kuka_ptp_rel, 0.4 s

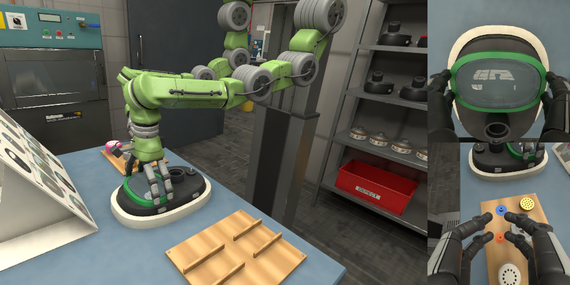R joints 17 -10 59 46 89 -128 41, 503 -150 81, 5 68 -73, 100 -8 0, 17, tips 18 -17 147, 18 17 147, -18 17 147, -18 -17 147. L joints -7 20 44 30 143 114 -116, 610 131 56, 2 0 -100, 8 -100 0, 126, tips 19 79 143, 18 -80 143, -18 -81 142, -18 80 143. Torso joints 774. Base. Camera 819 674 435, -57 -72 -39, -80 59 6

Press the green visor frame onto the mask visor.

R: PTP_REL {A1 0.12, A2 -0.81, A3 0.61, A4 0.50, A5 0.26, A6 -0.30, A7 0.20}
R: GRIP(18.1)
L: PTP_REL {A1 -0.02, A2 -2.00, A3 4.12, A4 0.68, A5 -2.06, A6 3.84, A7 -2.01}
